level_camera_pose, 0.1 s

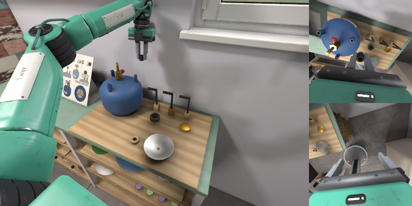R 391 139 193, 0 100 0, 88 0 -48, 110. L -61 249 673, -5 100 -8, 94 2 -34, 23. Base. Head 29 38. Camera 573, 0 62 79, 100 0 0
R598535298500600500588500452110 L485562418495600492594502466023 B500500500 E500500

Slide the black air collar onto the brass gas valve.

L472560421494599492595503470000
